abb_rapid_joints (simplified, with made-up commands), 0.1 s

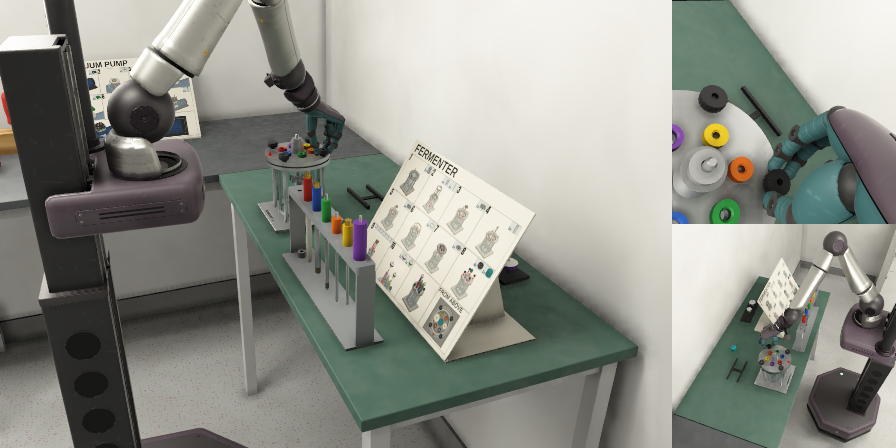R joints -5 39 37 113 76 -23 -82, 473 286 194, 0 0 -100, 89 45 0, 17, tips 15 30 124, 24 61 125, 6 62 125, -10 42 57, -22 41 52. Torso joints 802. Base. Camera 76 -1169 711, 26 86 -43, 96 -28 0
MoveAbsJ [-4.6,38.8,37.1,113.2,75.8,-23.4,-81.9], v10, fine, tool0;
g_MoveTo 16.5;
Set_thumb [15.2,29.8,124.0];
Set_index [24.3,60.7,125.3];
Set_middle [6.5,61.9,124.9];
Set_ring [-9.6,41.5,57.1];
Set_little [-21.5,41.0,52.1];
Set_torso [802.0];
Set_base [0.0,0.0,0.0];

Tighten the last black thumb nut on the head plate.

MoveAbsJ [-9.3,39.5,37.0,111.9,82.2,-35.1,-72.2], v200, fine, tool0;
g_MoveTo 1.6;
Set_thumb [20.1,66.6,106.9];
Set_index [20.7,42.4,118.0];
Set_middle [5.3,44.2,116.1];
Set_ring [-10.6,42.4,56.4];
Set_little [-21.2,41.0,52.1];
Set_base [0.2,0.1,0.0];
